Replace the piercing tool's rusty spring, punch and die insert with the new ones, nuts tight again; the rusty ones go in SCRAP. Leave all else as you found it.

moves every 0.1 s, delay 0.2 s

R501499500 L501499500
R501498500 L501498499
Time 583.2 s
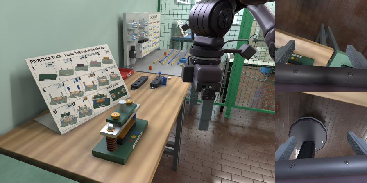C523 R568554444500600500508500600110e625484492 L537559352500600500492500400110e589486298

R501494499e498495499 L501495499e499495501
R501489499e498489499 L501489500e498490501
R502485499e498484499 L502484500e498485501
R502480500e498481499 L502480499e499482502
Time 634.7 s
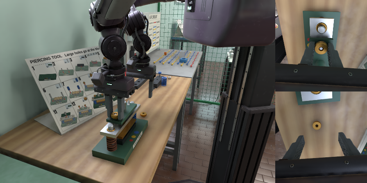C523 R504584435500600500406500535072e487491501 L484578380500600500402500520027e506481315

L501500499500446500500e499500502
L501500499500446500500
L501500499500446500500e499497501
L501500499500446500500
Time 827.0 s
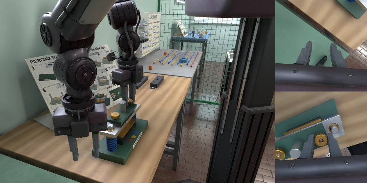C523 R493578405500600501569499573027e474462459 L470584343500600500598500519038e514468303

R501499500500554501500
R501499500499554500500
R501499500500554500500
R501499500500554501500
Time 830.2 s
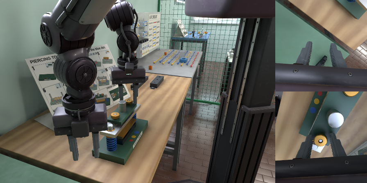C523 R493578405500600500404500471037e476477469 L470584343500600500598500519038e514469303

R501500501500446500500e497484491
R501500500500447500500
R501499500500447500500
R501499501499447500500e499484490
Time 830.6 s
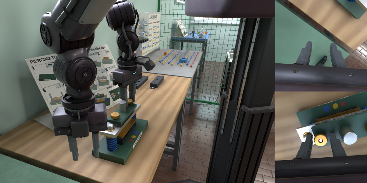C523 R493578405500600500457500410037e475470465 L470584343500600500598500519038e514468303

R501499502500446500500
R501499501500446500500e500494495 Le498501502
R501499501500447500500e500502502
R501500501499447500500e500500500 Le499501502
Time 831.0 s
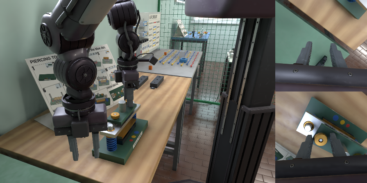C523 R493578405500600500537500407037e474462460 L470584343500600500598500519038e514469303

R501500501500447500500e500498498
R501499501500447500500e500498498 Le498500503
R501499500500446500500e499500501
R501500500500446500500e499499500
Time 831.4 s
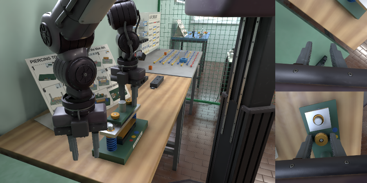C523 R493578405500600500596500473037e474462459 L470584343500600500598500519038e514468303

R501499501500446500500e499499501
R500499501499446500500e500501502 Le499503502
R501500501500447500500e499500501
R501499501500447500500e501502500 Le496498504
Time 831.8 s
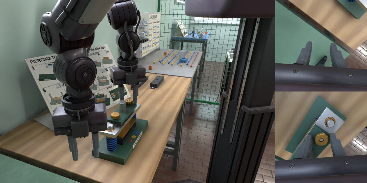C523 R493578405500600500584500554037e474462459 L470584343500600500598500519038e514469303

R501500501500450500483
R500499501500469500500
R501499501500490500500
hold
